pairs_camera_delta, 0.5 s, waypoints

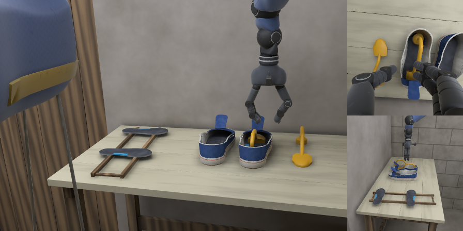R 314 4 1240, 6 95 30, -96 -3 28, 40, tips 0 -32 177, 15 31 178, -15 31 179. Base. Camera 517, -6 -96 -28

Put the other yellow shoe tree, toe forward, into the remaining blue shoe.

position x=+134 y=-4 z=+41 rotation rx=-1.1 ry=+0.8 rz=+0.1 grip=+1 thumb thumb_x=+0 thumb_y=-1 thumb_z=+0 index index_x=+0 index_y=+0 index_z=+0 middle middle_x=+0 middle_y=+0 middle_z=+0 | base forward=+0 left=+0 turn_left=+0.0
